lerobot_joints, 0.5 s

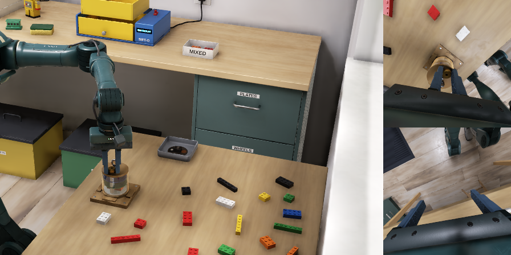R joints 97 65 -83 129 -80 98 -115, 341 -239 165, 0 0 -100, 0 100 0, 110. L joints 93 27 -93 79 -87 89 -4, 538 132 107, 0 1 -100, -82 -57 -1, 21. Torso joints 283. Base. Camera 1274 -1007 946, -36 81 -46, 90 43 5
{"right_j1.pos": 96.6, "right_j2.pos": 64.6, "right_j3.pos": -83.3, "right_j4.pos": 129.1, "right_j5.pos": -79.7, "right_j6.pos": 98.0, "right_j7.pos": -114.6, "right_grip.pos": 100, "left_j1.pos": 92.9, "left_j2.pos": 27.1, "left_j3.pos": -93.4, "left_j4.pos": 78.6, "left_j5.pos": -87.5, "left_j6.pos": 88.6, "left_j7.pos": -3.9, "left_grip.pos": 19, "t1.pos": 283.3, "forward.pos": 0.0, "left.pos": 0.0, "turn_left.pos": 0.0}

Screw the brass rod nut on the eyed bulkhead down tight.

{"right_j1.pos": 96.6, "right_j2.pos": 64.6, "right_j3.pos": -83.2, "right_j4.pos": 129.1, "right_j5.pos": -79.7, "right_j6.pos": 98.0, "right_j7.pos": -114.6, "right_grip.pos": 100, "left_j1.pos": 92.0, "left_j2.pos": 27.7, "left_j3.pos": -91.9, "left_j4.pos": 79.9, "left_j5.pos": -88.2, "left_j6.pos": 89.7, "left_j7.pos": -70.9, "left_grip.pos": 0, "t1.pos": 283.2, "forward.pos": -0.1, "left.pos": 0.1, "turn_left.pos": 0.0}
